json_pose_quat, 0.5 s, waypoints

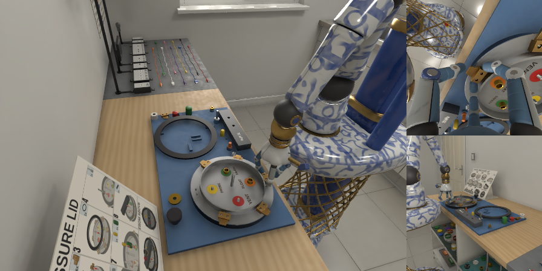R 326 149 51, 0 1 -100, 100 1 0, 39, tips 0 -27 146, 24 12 146, -24 12 146. Base. Camera 671 573 639, -20 -74 -64, -97 24 3
{"arm": {"position": [0.326, 0.149, 0.051], "rotation": [0.004, -0.705, -0.709, -0.004], "gripper": 0.039, "thumb": [0.000, -0.027, 0.146], "index": [0.024, 0.012, 0.146], "middle": [-0.024, 0.012, 0.146]}, "base": [0.000, 0.000, 0.000]}

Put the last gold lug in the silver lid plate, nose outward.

{"arm": {"position": [0.323, 0.149, 0.054], "gripper": 0.051, "thumb": [0.000, -0.033, 0.147], "index": [0.028, 0.017, 0.146], "middle": [-0.028, 0.017, 0.146]}}
